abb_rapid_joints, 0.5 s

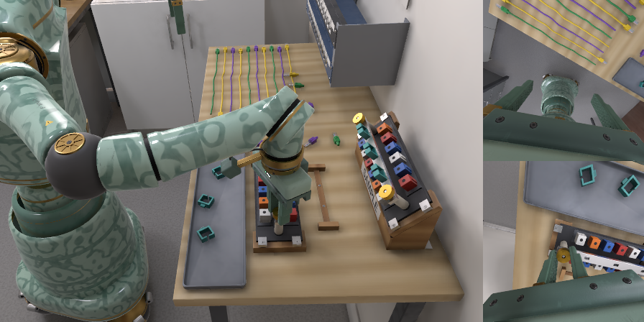R joints 97 70 -79 75 125 -116 31, 531 -531 82, -1 0 -100, -21 98 0, 23. L joints 136 21 -99 101 -94 105 -136, 456 48 228, 0 0 -100, 0 -100 0, 110. Torso joints 206. Camera 360 -968 625, 18 72 -67, 96 -27 -4
T_ROB_R: MoveAbsJ [97.4,69.9,-78.7,74.7,125.0,-115.6,30.9], vmax, fine, tool0;
T_ROB_R: g_MoveTo 23.2;
T_ROB_L: MoveAbsJ [135.9,20.6,-99.1,101.4,-94.0,105.4,-135.7], vmax, fine, tool0;
T_ROB_L: g_MoveTo 110.0;
Set_torso [206.1];

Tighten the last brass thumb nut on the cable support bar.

T_ROB_R: MoveAbsJ [101.2,70.2,-83.5,75.3,125.5,-114.2,44.6], vmax, fine, tool0;
T_ROB_R: g_MoveTo 0.1;
T_ROB_L: MoveAbsJ [136.2,20.7,-99.0,101.4,-94.0,105.6,-135.7], vmax, fine, tool0;
Set_torso [204.5];
